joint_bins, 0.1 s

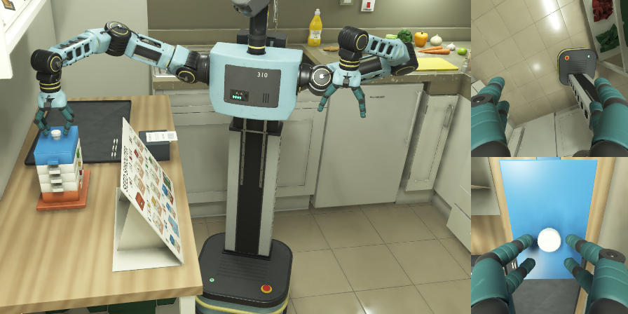R joints -27 117 17 68 -64 88 -124, 446 -572 226, 0 -1 -100, 36 -93 1, 41, tips 19 -29 131, 19 29 131, -19 28 131, -19 -28 131. L joints 34 109 8 132 -48 108 -50, 260 309 325, 0 0 -100, -8 -100 0, 112, tips 19 66 131, 19 -66 131, -19 -66 131, -19 66 131. Torso joints 704. Base. Camera 1714 211 927, -86 -14 -49, -18 98 4

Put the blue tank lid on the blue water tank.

136 128 127 131 127 133 130 132 128 121 128 128 135 128 128 135 128 128 121 128 128 128 128 128 128 128 128 255 128 128 128 128 128 128 128 128 128 128 128 128 128 128 128 128
